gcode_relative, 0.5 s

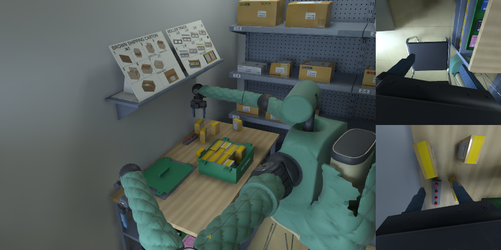R 1028 -388 159, 0 1 -100, -92 -39 0, 67. L 474 606 223, 0 0 -100, 0 -100 0, 110. Base. Camera -370 1120 1103, 64 -63 -44, -72 -69 -5

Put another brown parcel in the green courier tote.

T1 G91 G1 X17.6 Y-5.1 Z0.3 A0.3 B0.3 C0.6 S67.0
T2 G91 G1 X-0.2 Y-0.1 Z0.1
